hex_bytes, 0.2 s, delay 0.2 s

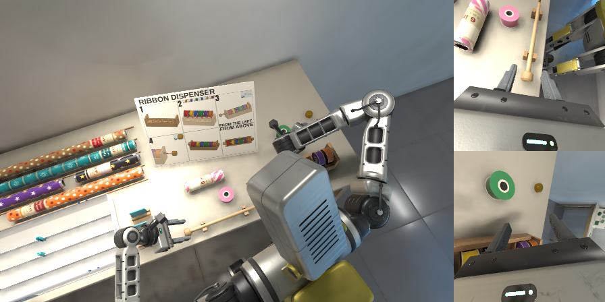R 234 1031 572, 42 71 57, 45 -71 54, 78. L -188 1080 236, 69 68 25, 35 0 -94, 50. Base. Camera 1145, -3 90 44, 100 4 0

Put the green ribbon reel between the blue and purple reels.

85D79084482A8D0A854978008008008008008008C4800800800
